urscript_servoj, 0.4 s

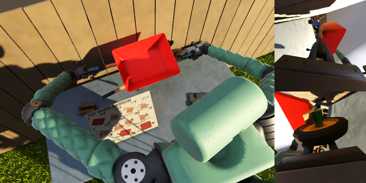R joints 41 53 -60 74 -19 75 137, 777 -344 163, -2 100 0, 40 1 -92, 40. L joints 83 42 -123 64 20 77 120, 883 271 230, -8 -100 -4, -40 -1 92, 20. Torso joints 793. Base. Camera -5 213 1303, 49 -11 -87, -35 -93 -8
servoj([0.7095, 0.9238, -1.0490, 1.2837, -0.3284, 1.3098, 2.3828]) # right
rq_move(161) # right
servoj([1.4559, 0.7290, -2.1516, 1.1149, 0.3549, 1.3357, 2.0881]) # left
rq_move(209) # left
set_torso([0.793])
set_base([0.000, 0.000, 0.0000])

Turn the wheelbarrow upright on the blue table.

servoj([0.7199, 0.9284, -1.1253, 1.2667, -0.2817, 1.3114, 2.6533]) # right
rq_move(254) # right
servoj([1.3434, 0.6483, -2.1544, 0.9575, 0.3976, 1.4295, 2.3545]) # left
rq_move(254) # left
set_torso([0.795])
set_base([0.000, 0.000, 0.0001])
